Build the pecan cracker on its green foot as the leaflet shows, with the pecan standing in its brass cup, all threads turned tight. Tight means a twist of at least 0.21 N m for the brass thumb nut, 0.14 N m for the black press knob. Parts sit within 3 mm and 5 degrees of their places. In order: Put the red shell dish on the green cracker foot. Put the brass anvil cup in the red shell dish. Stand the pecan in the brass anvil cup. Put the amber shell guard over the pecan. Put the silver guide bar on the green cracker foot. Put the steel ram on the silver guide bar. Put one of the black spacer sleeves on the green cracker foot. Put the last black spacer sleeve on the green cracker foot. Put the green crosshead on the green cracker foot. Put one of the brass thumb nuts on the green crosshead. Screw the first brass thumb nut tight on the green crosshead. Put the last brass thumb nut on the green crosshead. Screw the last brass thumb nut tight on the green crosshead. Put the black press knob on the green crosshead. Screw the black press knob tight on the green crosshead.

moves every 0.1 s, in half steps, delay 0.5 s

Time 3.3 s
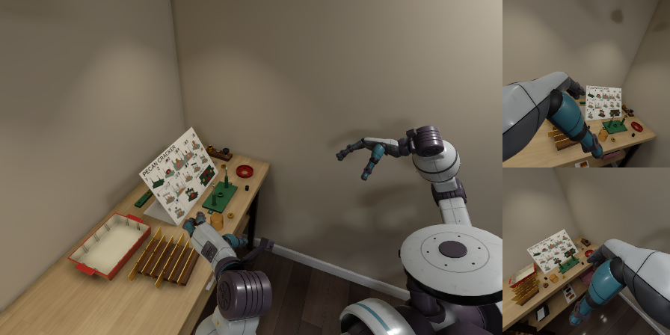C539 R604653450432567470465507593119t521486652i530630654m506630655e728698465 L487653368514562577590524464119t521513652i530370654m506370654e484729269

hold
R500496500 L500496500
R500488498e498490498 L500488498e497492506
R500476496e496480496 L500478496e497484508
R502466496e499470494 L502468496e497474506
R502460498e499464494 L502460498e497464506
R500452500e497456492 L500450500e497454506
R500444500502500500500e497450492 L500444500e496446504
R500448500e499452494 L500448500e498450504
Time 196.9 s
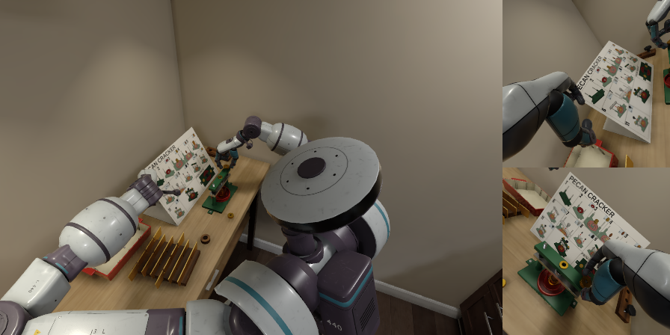C539 R481713516500600500401500511014t512535653i531584655m509555588e614690495 L410696445481594527532533411023t524472633i525411636m509446593e390651297

Rt514508499i494492497
Ri493492496
Rt514510498i493491496
Rt514511496i493490495
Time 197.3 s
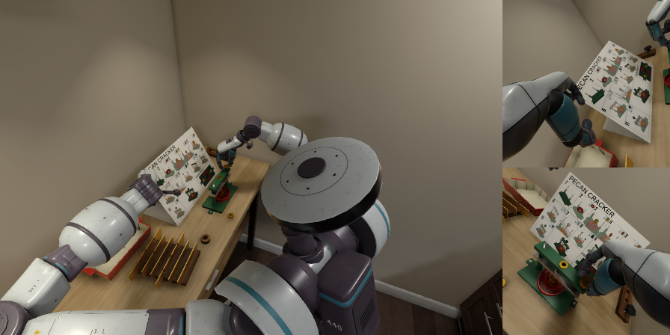C539 R481713516500600500401500511000t504546653i540572654m509555588e614690495 L410696445481594527532533411023t524472633i525411636m509446593e390651297

R500500500t515512496i494489496
Rt515514495i494488495
Rt513515495i495487496
Rt511516495
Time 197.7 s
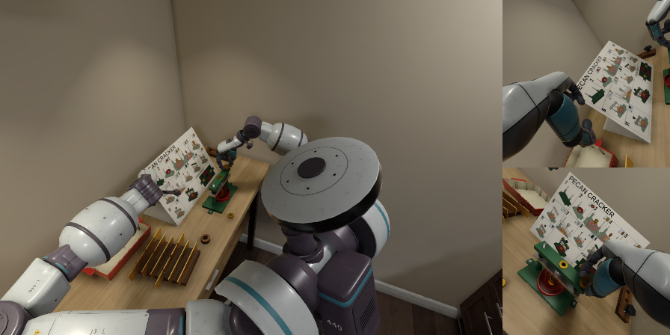C539 R481713516499600500401499511002t507543654i536574655m509555588e614690495 L410696445481594527532533411023t524472633i525411636m509446593e390651297

Rt503499499i497502500
Rt501496500i499505500
Rt499496500i500505500
R500500500t494498500i506502500
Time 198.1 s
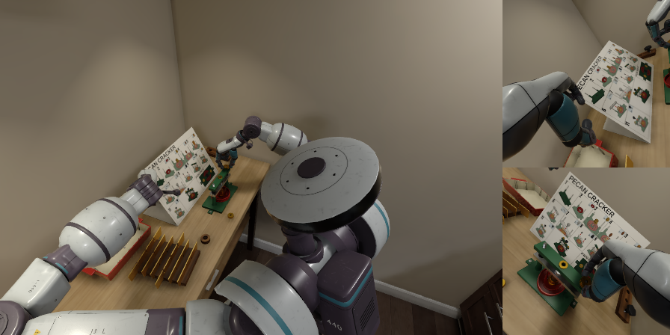C539 R481713516499600500401500511008t516538654i529579655m509555588e614690495 L410696445481594527532533411023t524472633i525411636m509446593e390651297

Rt487503500i512498500
Rt483508500i516493500
Rt485510500i513491500
Rt495510499i505490499
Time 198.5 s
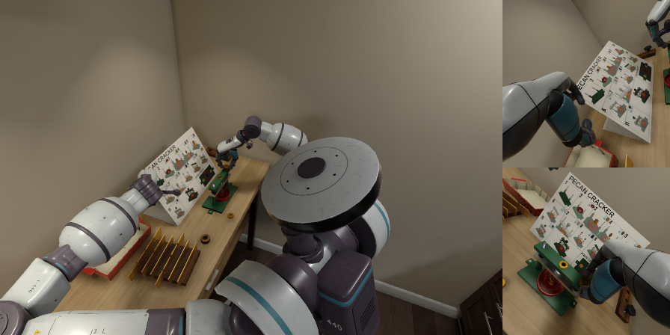C539 R481713516499600500401499511013t521536653i523583655m509555588e614690495 L410695445481594527532533411023t524472633i525411636m509446593e390651297

Rt506513499i497488497
Rt512514499i492486496
Rt514509500i494490497
Ri495491497
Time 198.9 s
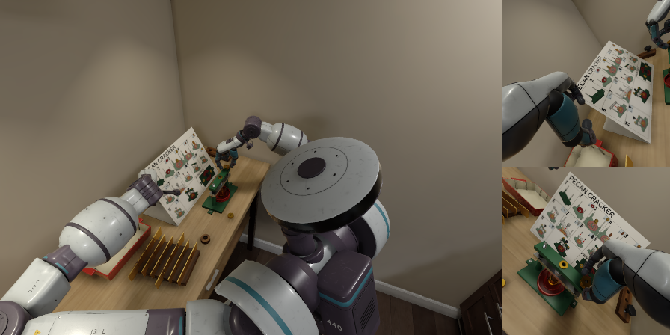C539 R481713516500600500401500511012t509536654i535582655m509555588e614690495 L410695445481594527532533411023t524472633i525411636m509446593e390651297

Rt514509499i495491497
Rt514510497i494491496
Rt514510497i492491496
Rt514511496i492490495
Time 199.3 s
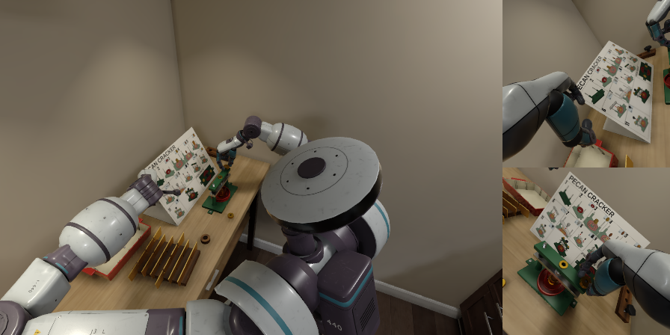C539 R481713516500600500401500511000t504546653i539572654m509555588e614690495 L410695445481594527532533411023t524472633i525411636m509446593e390651297

Rt514513495i493489495
Rt514515495i495488495
Ri497487496
Rt505500499i497501500
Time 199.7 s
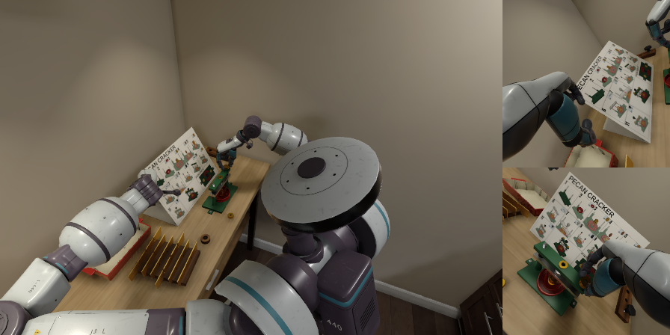C539 R481713516500600500401500511002t508542654i536575655m509555588e614690495 L410696445481594527532533411023t524472633i525411636m509446593e390651297

Rt502497499i499504500
Rt500496499i499505500
Rt497497500i503503500
Rt490501500i510500500
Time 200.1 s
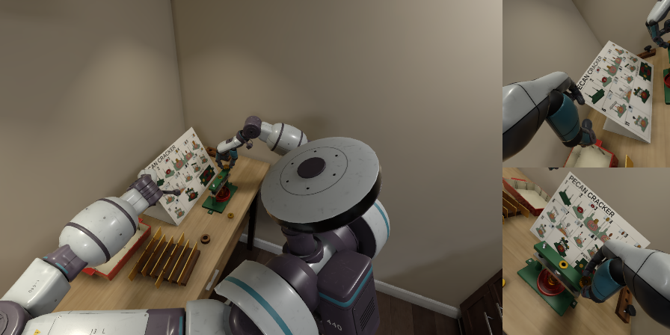C539 R481713516500600500401500511009t517538653i526580654m509555588e614690495 L410696445481594527532533411023t524472633i525411636m509446593e390651297

Rt484506500i515494500
Rt484510500i515491500
Rt491510500i508491500
Rt502512500i500489499
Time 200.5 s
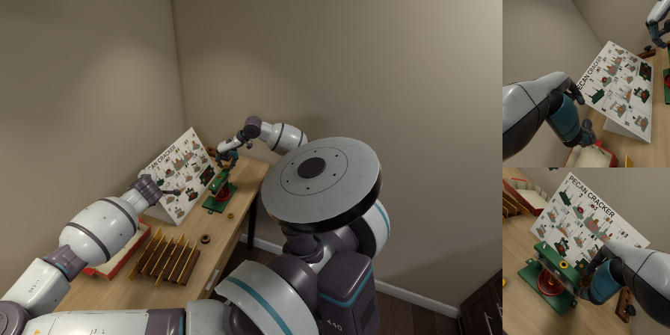C539 R481713516499600500401500511014t521535653i524584654m509555588e614690495 L410695445481594527532533411023t524472633i525411636m509446593e390651297

Rt510514499i494486497
Rt512514498i493486495
Rt513509500i494491497
Rt514508499
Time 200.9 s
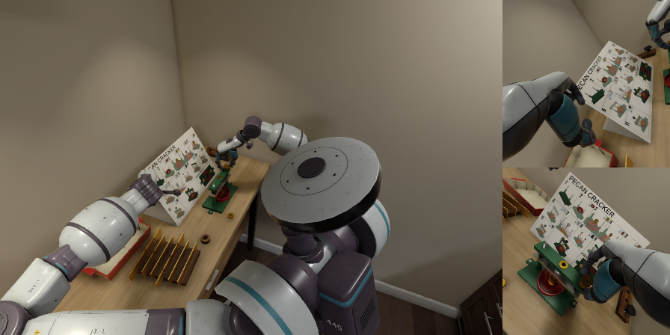C539 R481713516500600500401500511009t506538653i538580655m509555588e614690495 L410695445481594527532533411023t524472633i525411636m509446593e390651297

Rt515508498i494492496
Rt515510497i493491495
Rt514511496i492490495
Rt514512496i492489496
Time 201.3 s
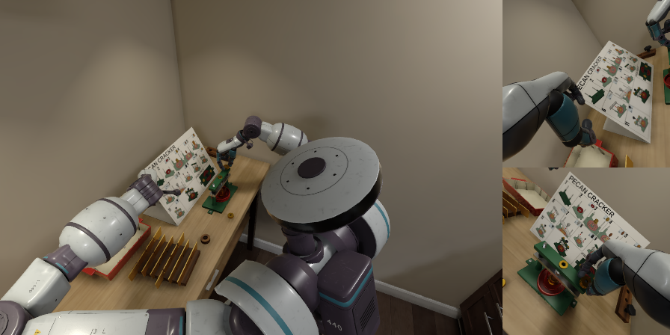C539 R481713516500600500401500511000t504546653i539572654m509555588e614690495 L410695445481594527532533411023t524472633i525411636m509446593e390651297

Rt514514496i494488496
Rt513515495i496487496
hold
Rt503499499i498503500
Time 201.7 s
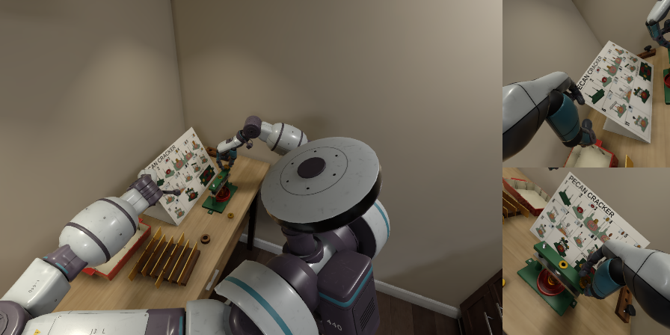C539 R481713516500600500401500511004t509541654i535576655m509555588e614690495 L410696445481594527532533411023t524472633i525411636m509446593e390651297

Rt500496500i499505500
Rt498496500i501505500
Rt493499500i507502500
Rt486504500i513497500
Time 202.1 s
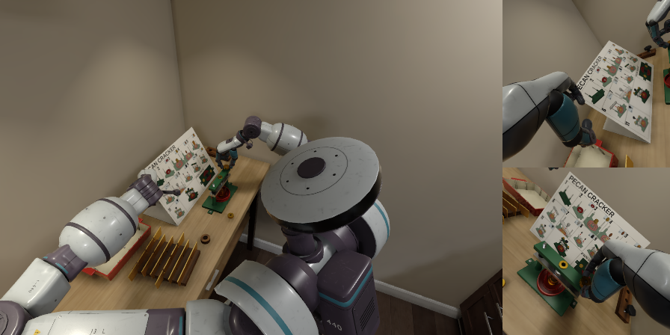C539 R481713516499600500401499511010t518537654i525580655m509555588e614690495 L410696445481594527532533411023t524472633i525411636m509446593e390651297

Rt483508500i516492500
Rt487510499i511490499
Rt497511500i503490499
Rt507513499i495488497
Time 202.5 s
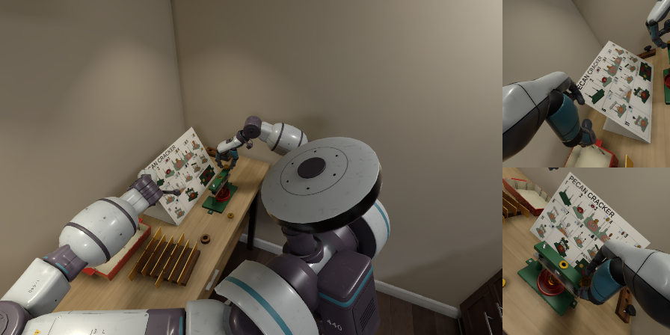C539 R481713516499600500401499511015t521534653i524584655m509555588e614690495 L410695445481594527532533411023t524472633i525411636m509446593e390651297

Rt513514498i493486496
Rt514509499i494491497
hold
Rt514509499i494491497
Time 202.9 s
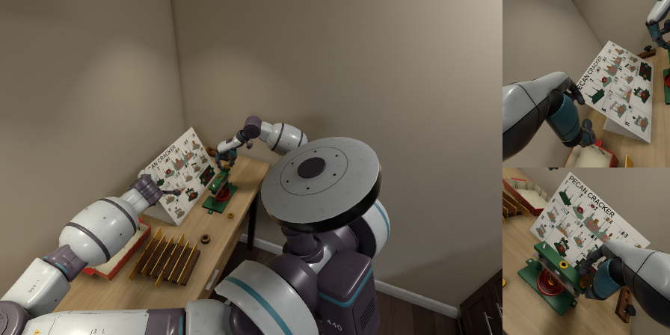C539 R481713516500600500401500511006t503540653i541578655m509555588e614690495 L410696445481594527532533411023t524472633i525411636m509446593e390651297

Rt514510497i494491496
Rt514511497i493491496
Rt515512496i493490495
Rt514513496i493489496
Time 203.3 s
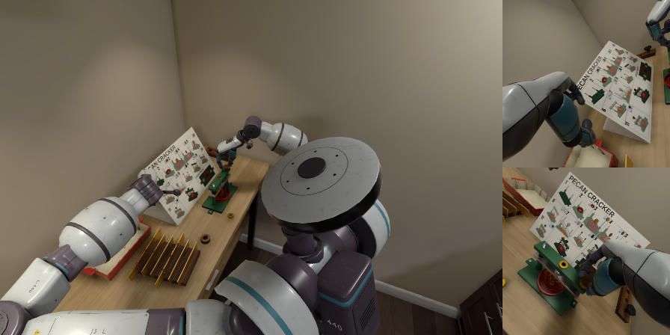C539 R481713516500600500401500511000t505545653i538573654m509555588e614690495 L410695445481594527532533411023t524472633i525411636m509446593e390651297

Rt513515495i495487496
R500500498t511516495i497487496
Rt504500499i497502500
Rt502497499i499504500
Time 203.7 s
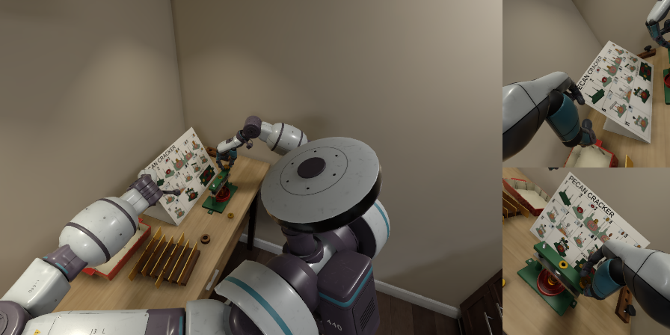C539 R481713516499600500401499511005t510541654i533577655m509555588e614690495 L410696445481594527532533411023t524472633i525411636m509446593e390651297

Rt500496500i500505500
Rt496498500i505503500
Rt488501500i511499500
Rt483507500i515493500
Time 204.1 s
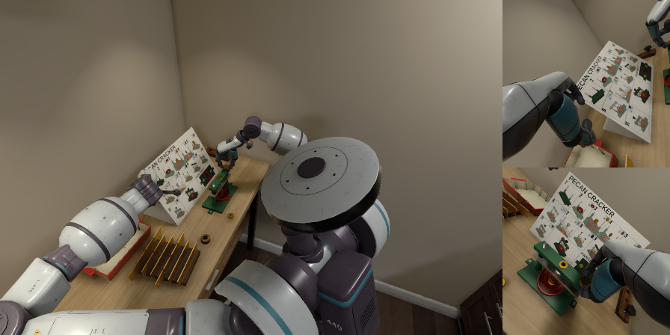C539 R481713516499600500401499511010t520538654i524580655m509555588e614690495 L410696445481594527532533411023t524472633i525411636m509446593e390651297

Rt484510500i514491500
Rt493510499i507491499
Rt504512499i498489498
Rt512514498i493486496
